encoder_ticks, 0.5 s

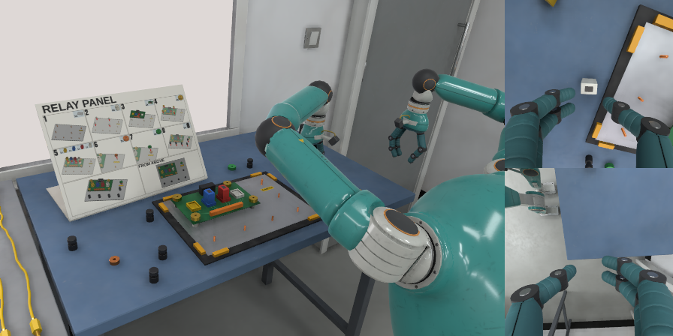R joints 111 98 -57 119 113 -101 52, 417 -311 119, 0 1 -100, 100 -1 0, 34, tips 0 -26 146, 12 25 146, -12 25 147. L joints 131 34 -78 72 103 -94 -9, 552 -27 76, 0 0 -100, -24 97 0, 37, tips 0 28 145, 12 -26 146, -12 -26 146. Torso joints 350. Base. Camera -206 775 623, 70 -55 -46, -58 -81 8
3311,3165,1403,3402,3330,897,2645,34,0,-26,146,12,25,146,-12,25,147,3534,2438,1159,2869,3218,977,1942,37,0,28,145,12,-26,146,-12,-26,146,350,0,0,2048

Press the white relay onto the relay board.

3311,3165,1404,3402,3330,897,2645,33,0,-25,145,12,25,146,-12,24,146,3488,2439,1149,2911,3184,1018,1966,37,0,27,145,12,-26,146,-12,-26,146,350,0,0,2048
